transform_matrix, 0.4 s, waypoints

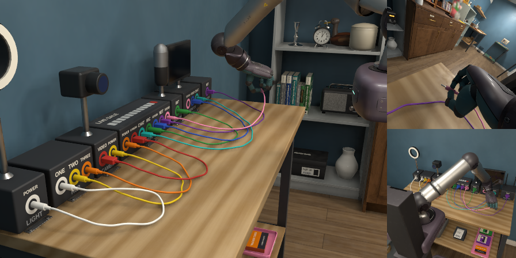R 439 -365 869, -10 -25 -96, -90 -39 20, 0, tips 18 36 106, 19 54 108, 7 45 62, -10 43 56, -22 42 51. Base. Camera 184 998 1196, 33 -89 -32, -94 -35 0
matrix: 0.423 -0.901 -0.102 0.439 -0.887 -0.388 -0.249 -0.365 0.185 0.196 -0.963 0.869; gripper: 0.000; thumb: 0.018 0.036 0.106; index: 0.019 0.054 0.108; middle: 0.007 0.045 0.062; ring: -0.010 0.043 0.056; little: -0.022 0.042 0.051
base: 0.000 0.000 0.000

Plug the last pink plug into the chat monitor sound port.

matrix: 0.879 -0.476 -0.010 0.507 -0.441 -0.807 -0.393 -0.313 0.180 0.350 -0.919 0.875; thumb: 0.020 0.044 0.102; index: 0.020 0.047 0.103; middle: 0.007 0.044 0.063; ring: -0.011 0.043 0.056
